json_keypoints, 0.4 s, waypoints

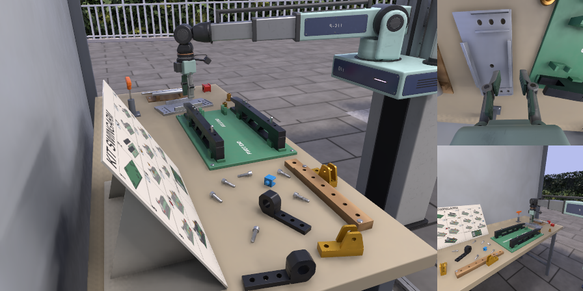R 724 -263 874, 0 1 -100, -20 98 1, 38. Base. Camera 1010 989 1237, -28 -86 -43, -95 32 -3
{"arm": {"points": [724.1, -264.0, 994.3, 729.6, -291.7, 874.1, 718.2, -234.9, 874.5]}, "base": [0.0, 0.0, 0.000]}

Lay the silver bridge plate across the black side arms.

{"arm": {"points": [724.2, -263.6, 986.9, 730.1, -292.0, 866.9, 718.8, -235.3, 866.9]}, "base": [0.0, -0.1, 0.000]}
